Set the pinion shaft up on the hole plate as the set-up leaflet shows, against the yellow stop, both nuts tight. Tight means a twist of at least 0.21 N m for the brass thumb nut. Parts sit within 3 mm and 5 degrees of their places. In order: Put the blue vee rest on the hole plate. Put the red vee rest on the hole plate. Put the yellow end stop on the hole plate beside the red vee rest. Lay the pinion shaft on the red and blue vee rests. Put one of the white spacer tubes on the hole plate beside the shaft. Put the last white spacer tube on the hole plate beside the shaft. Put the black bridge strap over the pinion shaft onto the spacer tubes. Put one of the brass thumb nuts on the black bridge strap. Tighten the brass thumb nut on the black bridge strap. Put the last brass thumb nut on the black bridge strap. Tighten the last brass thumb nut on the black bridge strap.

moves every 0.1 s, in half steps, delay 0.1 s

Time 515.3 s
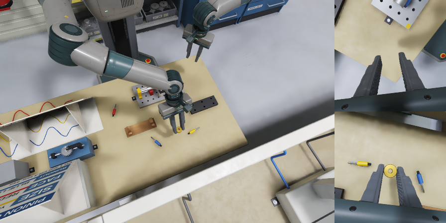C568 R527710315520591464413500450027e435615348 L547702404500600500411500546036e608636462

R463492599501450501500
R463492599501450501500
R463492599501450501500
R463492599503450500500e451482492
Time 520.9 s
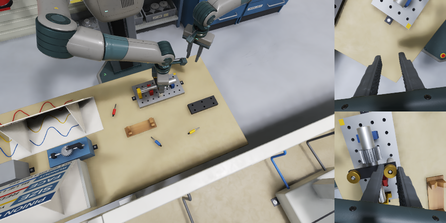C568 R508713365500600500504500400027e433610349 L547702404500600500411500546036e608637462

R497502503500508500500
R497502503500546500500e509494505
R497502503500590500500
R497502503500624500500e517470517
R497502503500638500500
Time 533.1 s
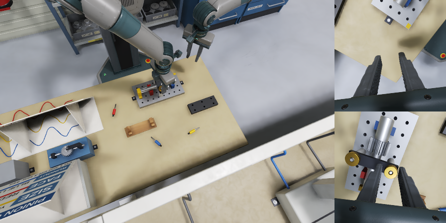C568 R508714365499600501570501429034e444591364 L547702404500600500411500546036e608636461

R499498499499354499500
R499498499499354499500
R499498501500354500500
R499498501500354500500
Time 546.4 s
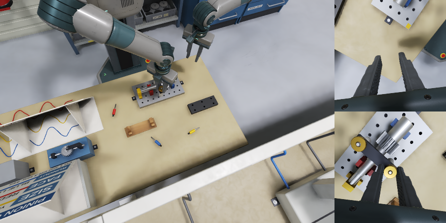C568 R508715365500600500570500429026e443592362 L547702404500600500411500546036e608636462

R497500503501608501500e540468546
R497500503501588501500e550462561
R497500503501558501500
hold
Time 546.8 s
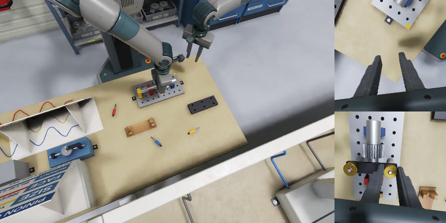C568 R508715365501600500519500402026e449586371 L547702404500600500411500546036e608636462

hold
hold
R497498503500500500500
hold
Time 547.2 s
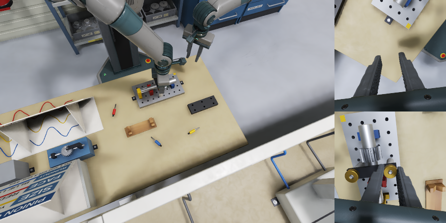C568 R508715365500600500510500401026e450585372 L547702404500600500411500546036e608636461

hold
R497498503500498500514
R497498503500498500509
R499498501
hold
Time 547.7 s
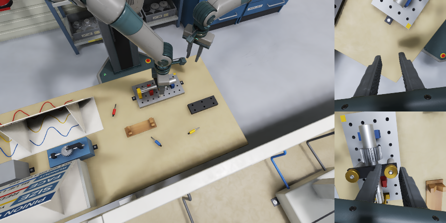C568 R508715365500600500511500401035e450585372 L547702404500600500411500546036e608636462

R499498499500496500500
R497498500500462500500
R497498500500418500500
R496498502500382500500
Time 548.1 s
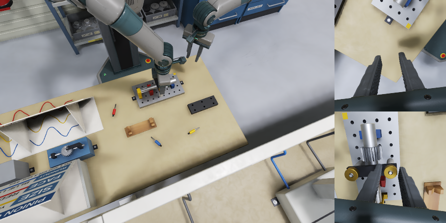C568 R509715365500600500528500404035e449586370 L547702404500600500411500546036e608636461

R497500500500364500500
R497498500500356500500
R497498500500354500500
R497498500501354499500
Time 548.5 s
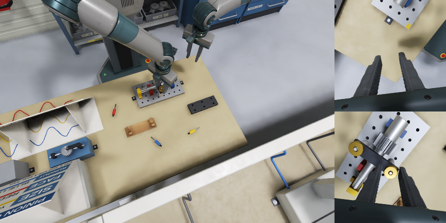C568 R508715365499600500588501452035e443593362 L547702404500600500411500546036e608636461

R499498501501354499500
R499498499500354497500
R497498500499354499500
R497500500500354500500
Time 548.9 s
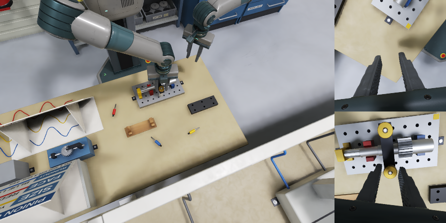C568 R508715365500600500595500533035e438601355 L547702404500600500411500546036e608636462

R499498501500354500500e481546473
R499500501500354500500
R497498500501354499500
R497498500501352499500e485540478
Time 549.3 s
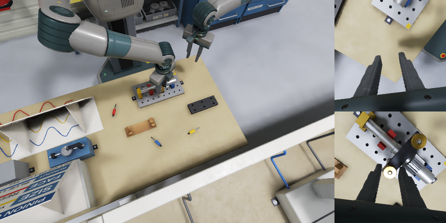C568 R508715365500600500540500592035e435608351 L547702404500600500411500546036e608636462

R497498500500352500500
R499498501500354500500
R497500503500356500500
R499498501500390500500
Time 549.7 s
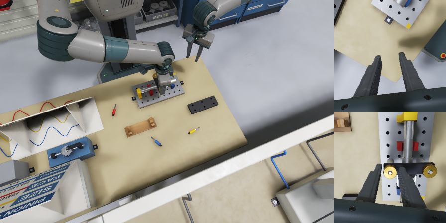C568 R509715365500600500460500591035e433613348 L547702404500600500411500546036e608636462

R497500500500436500500
R497498500
R497498500500492500465
hold
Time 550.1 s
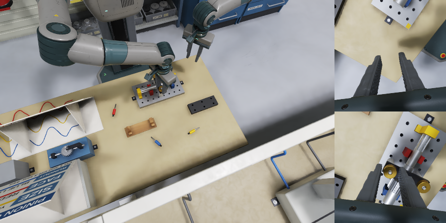C568 R508715365500600500436500577027e432615347 L547702404500600500411500546036e608636462

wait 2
R497498503500502500500
R497498503500536500500e504492504
R497498503500578500500
R497498503500614500500
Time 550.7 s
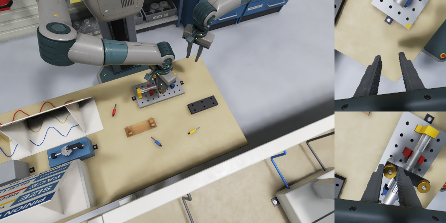C568 R508715365500600500443500582027e432614347 L547702404500600500411500546036e608636462

R497498503500632500500e512472513
R497498503500638500500
R497498503500640500500
R497498503500642500500
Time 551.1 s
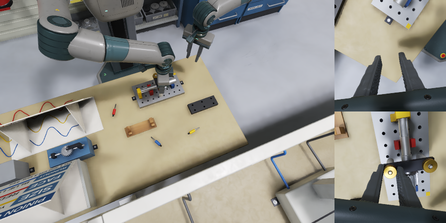C568 R508715365500600500512500599027e434609350 L547702404500600500411500546036e608636462

R497498503500642500500e518466522
R497498503500640500500
R497498503500638500500
R497498503500618500500
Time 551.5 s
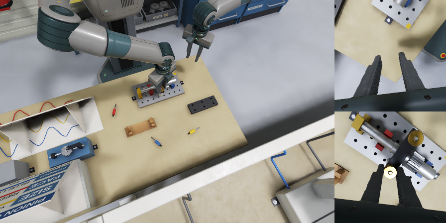C568 R508715365500600500579500561027e437603353 L547702404500600500411500546036e608636462

R497498503500594500500
R497498503500572500500
R497498500499562501500
R497498500499558501500
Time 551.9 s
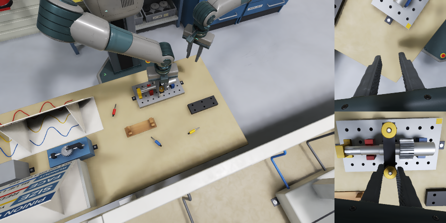C568 R508715365500600500599500512026e439599356 L547702404500600500411500546036e608636462

R497498500499556501500
R497498500500556500500
R497498500500558500500
R497498500500558500500
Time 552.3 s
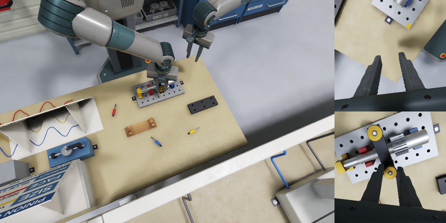C568 R509715365500600500598500481026e440597358 L547702404500600500411500546036e608636462

R497498500500558500500
R497498500499558501500e506500502
R496498502500558500500
R497498503500558500500
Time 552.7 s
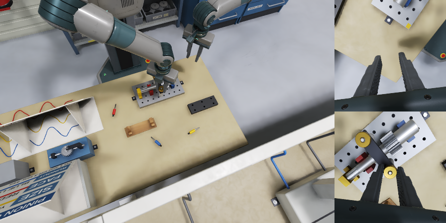C568 R509715365500600500587500451027e441595360 L547702404500600500411500546036e608636462

R496498502500556500500
R497498503500542500500
hold
hold
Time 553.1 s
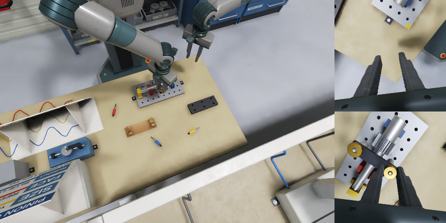C568 R509715365500600500571500430027e443593361 L547702404500600500411500546036e608636462

hold
hold
hold
R494498500499502501514
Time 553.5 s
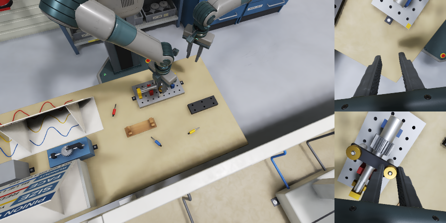C568 R509715365500600500569500428026e443593361 L547702404500600500411500546036e608636461

R494498500499502501509
R497498500
hold
hold
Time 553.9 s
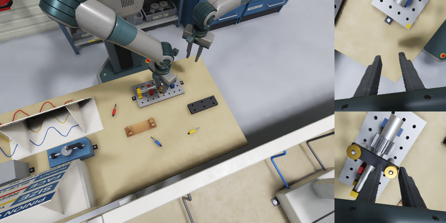C568 R508715365500600500569500427035e443593362 L547702404500600500411500546036e608636461

hold
R497460500
R494422500
R483388495501488499500
R470378492500476500500
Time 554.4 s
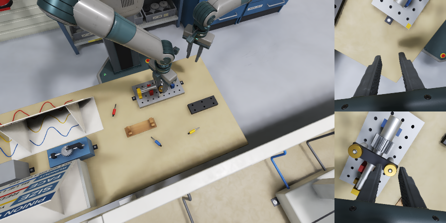C568 R508708365500600500569500427035e439588363 L547702403500600500411500546036e608636462

R461384487500468500500
R459400485500468500500
R470434489501476501500
R481464494
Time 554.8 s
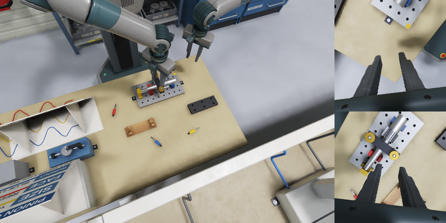C568 R503690363500600500580500440035e427581362 L547702404500600500411500546036e608636462

hold
R497496500500498500500
hold
hold
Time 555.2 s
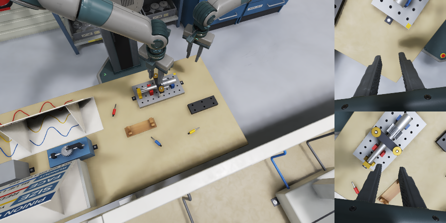C568 R502687362500600500582500443035e426580362 L547702404500600500411500546036e608636462

R496498502
hold
hold
hold
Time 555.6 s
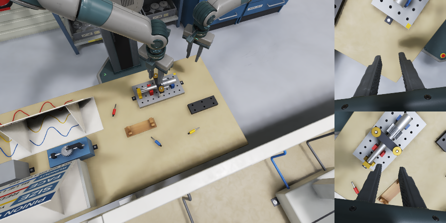C568 R501687362500600500582500443035e426580362 L547702404500600500411500546036e608636462

hold
hold
hold
hold
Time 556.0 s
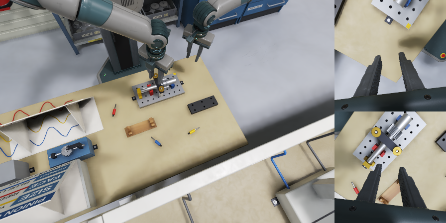C568 R502687362500600500582500443035e426580362 L547702404500600500411500546036e608636462

done
